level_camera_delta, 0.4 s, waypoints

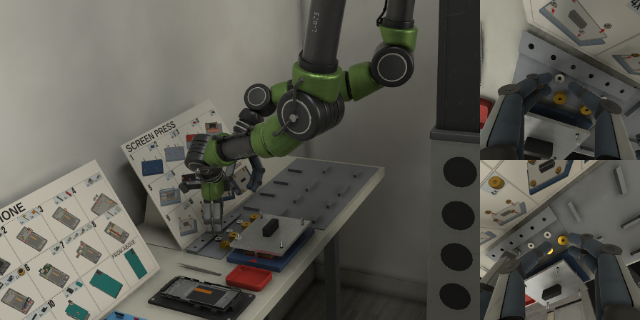R -42 705 1630, 0 100 0, 85 0 53, 24, tips 0 -21 146, 12 20 146, -12 19 147. L -118 758 1514, -1 100 0, 15 0 99, 24, tips 0 21 146, 12 -20 147, -12 -20 146. Base. Camera 1599, -3 36 93, 100 8 0

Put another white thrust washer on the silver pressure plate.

R500500500500500500499t500500499i500500500m500500500 L500517501501500499501t500500500i500501500m500501500 B500500500
